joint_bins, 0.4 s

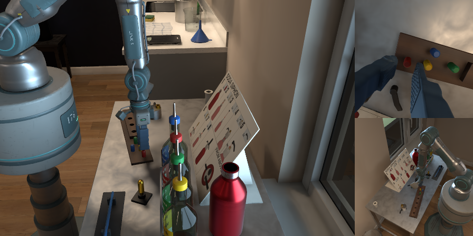R joints 4 49 129 -3 2 -19, 416 -29 64, 0 0 -100, -29 96 0, 28. Torso joints 306. Base. Camera 581 -978 707, -4 87 -50, 100 3 -1

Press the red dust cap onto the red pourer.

129 131 127 127 126 128 80 128 128 128 128
